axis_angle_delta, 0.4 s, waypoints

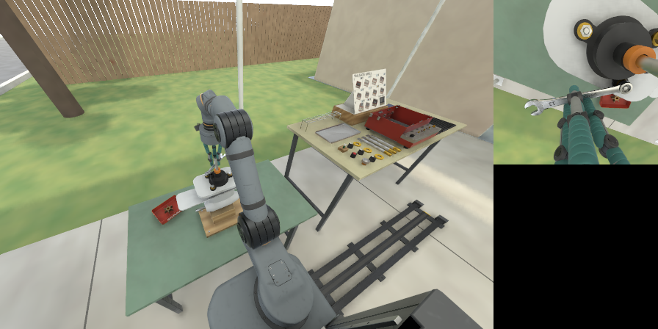R 635 -3 328, 6 3 -100, -94 34 -4, 21. Base. Camera 21 137 863, 66 -34 -67, -45 -89 1

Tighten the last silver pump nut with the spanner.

position: -2.5 -2.8 -0.1; rotation: -0.19 0.47 -0.86 6.1; gripper: 0.0
base: 0.0 0.0 0.0
